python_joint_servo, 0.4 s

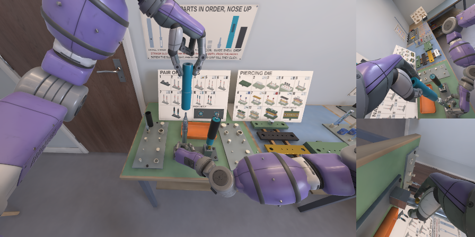R joints 101 33 -121 117 -37 -46 34, 488 41 855, 93 15 -34, -15 99 0, 19, tips 15 23 124, 15 71 125, 6 44 71, -10 41 63. L joints 111 27 -39 97 89 -98 0, 494 44 1181, 2 -5 -100, -40 92 -5, 20, tips 15 -28 124, 23 -64 125, 6 -63 125, -10 -43 55. Torso joints 408. Base. Head 10 42. Camera 176 14 1295, 73 13 -67, 17 -99 0
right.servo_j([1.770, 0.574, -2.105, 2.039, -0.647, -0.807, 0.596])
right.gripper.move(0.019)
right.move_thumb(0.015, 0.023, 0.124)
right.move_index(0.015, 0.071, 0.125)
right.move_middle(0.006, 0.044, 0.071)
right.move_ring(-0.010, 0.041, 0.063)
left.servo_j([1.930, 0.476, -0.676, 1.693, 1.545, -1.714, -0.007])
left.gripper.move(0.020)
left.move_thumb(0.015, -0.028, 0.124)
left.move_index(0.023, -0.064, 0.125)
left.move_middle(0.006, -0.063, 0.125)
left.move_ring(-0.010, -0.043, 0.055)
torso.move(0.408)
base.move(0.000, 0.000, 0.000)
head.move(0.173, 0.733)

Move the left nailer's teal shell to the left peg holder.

right.servo_j([1.769, 0.575, -2.106, 2.042, -0.647, -0.809, 0.594])
right.gripper.move(0.018)
right.move_thumb(0.015, 0.024, 0.124)
right.move_index(0.015, 0.069, 0.126)
right.move_middle(0.006, 0.044, 0.074)
right.move_ring(-0.010, 0.040, 0.066)
left.servo_j([1.894, 0.511, -0.666, 1.601, 1.533, -1.701, -0.147])
left.gripper.move(0.004)
left.move_thumb(0.016, -0.043, 0.120)
left.move_index(0.022, -0.056, 0.123)
left.move_middle(0.006, -0.054, 0.121)
left.move_ring(-0.010, -0.043, 0.056)
